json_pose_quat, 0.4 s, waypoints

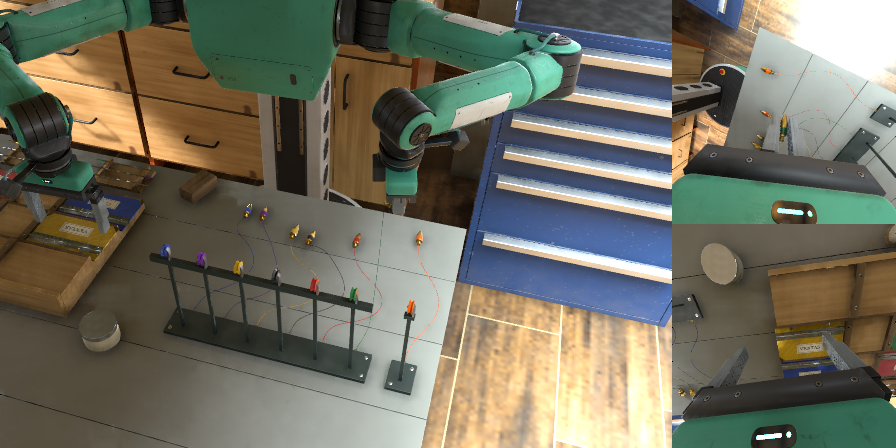R 668 -183 139, 0 0 -100, 0 -100 0, 110. L 534 368 179, -21 2 -98, 96 19 -20, 12. Camera 1404 437 957, -71 -14 -69, -22 98 2
{"right": {"position": [0.668, -0.183, 0.139], "rotation": [0.001, 1.000, 0.000, -0.001], "gripper": 0.110}, "left": {"position": [0.534, 0.368, 0.179], "rotation": [0.086, -0.633, -0.767, 0.059], "gripper": 0.012}}

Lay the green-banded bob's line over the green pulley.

{"right": {"rotation": [0.000, 1.000, 0.000, -0.001]}, "left": {"position": [0.581, 0.365, 0.235], "rotation": [0.006, -0.866, -0.500, 0.013], "gripper": 0.000}}
